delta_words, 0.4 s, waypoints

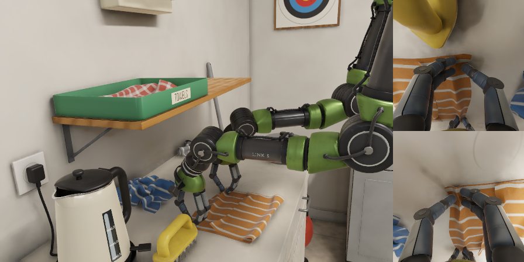R 73 464 973, 3 100 -1, 89 -3 -46, 7, tips 0 -13 145, 12 11 147, -12 11 147. L -35 464 788, 2 100 -1, -79 2 61, 9, tips 0 14 145, 12 -13 147, -12 -12 147. Base. Camera 482, -1 26 96, 100 5 0

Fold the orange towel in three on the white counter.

R right 5 down 4 near 2 tipright 1 close 7t500507500i500491499m500491499 L right 4 down 4 near 4 tipnear 1 tipright 1 close 9t500494500i500508500m500507500 B500500500
